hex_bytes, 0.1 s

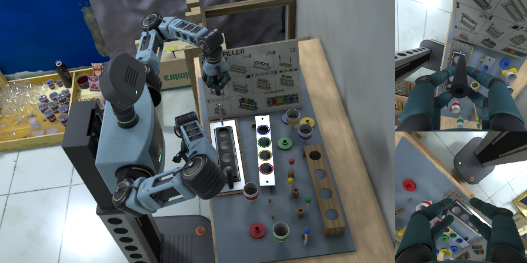R -191 1360 921, 0 100 1, -76 -1 65, 29, tips 18 -23 131, 19 23 131, -19 22 131, -19 -22 131. L -104 1308 1234, 0 100 -1, 94 0 33, 13, tips 18 14 131, 19 -15 131, -19 -5 127, -19 6 128. Base. Camera 1601, -11 79 61, 99 14 0

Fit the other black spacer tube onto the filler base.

800800800800800800BC3800800800800800800800800800800800800802801806800800800FFC800800800800800800800800800800800800800800800
